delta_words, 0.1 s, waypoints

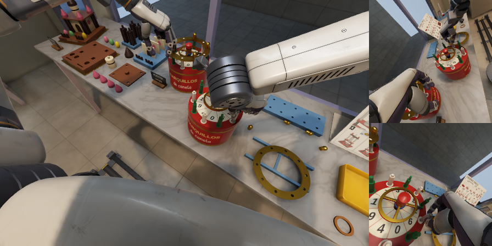R 164 361 274, 6 100 4, 82 -7 57, 2, tips 15 35 124, 16 59 125, 7 45 63, -10 42 56, -22 41 51. L -81 276 466, -1 100 0, -100 -1 0, 33, tips 15 -22 125, 24 -71 126, 6 -71 125, -10 -40 66, -21 -39 60. Camera 551, 0 84 54, 100 0 0

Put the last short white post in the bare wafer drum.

R down 3 cw 1 close 2t501510497i501491497m500500500r500500500l500500500 L right 0 close 1t500500500i500500500m500500500r500500500l500500500
